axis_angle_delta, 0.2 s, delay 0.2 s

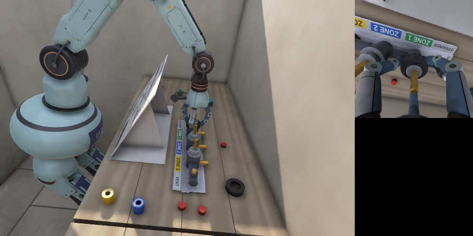R 446 -18 68, 0 0 -100, 26 97 0, 51, tips 0 -33 146, 31 17 146, -28 16 146. Base. Camera 370 -713 521, 1 85 -53, 100 4 8

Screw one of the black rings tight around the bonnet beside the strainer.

position: 0.0 0.1 0.0; rotation: 0.00 0.00 -1.00 48.5; gripper: 3.6; thumb: 0.0 1.9 -0.7; index: -2.5 -1.3 -1.0; middle: 2.3 -1.2 -1.0
base: 0.0 0.0 0.0
